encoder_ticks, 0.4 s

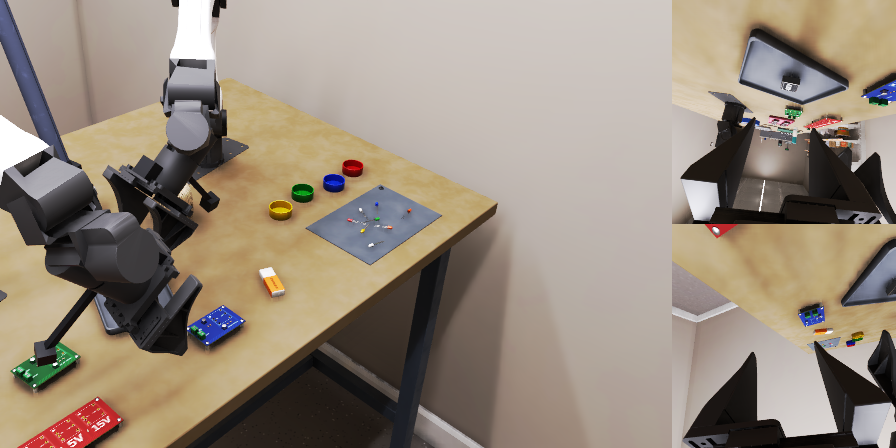R joints 4 4 110 41 51 -56, 411 -197 951, 27 65 -71, -93 38 -1, 75. L joints 52 9 113 21 56 -36, 252 -71 937, -14 -74 -66, 98 -18 0, 71. Camera 912 -682 1600, -40 72 -57, 85 52 7
2093,2096,3305,2518,2629,1415,75,2645,2145,3329,2292,2686,1635,71

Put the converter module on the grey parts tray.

2093,2096,3305,2518,2629,1415,75,2631,2115,3298,2364,2677,1621,75
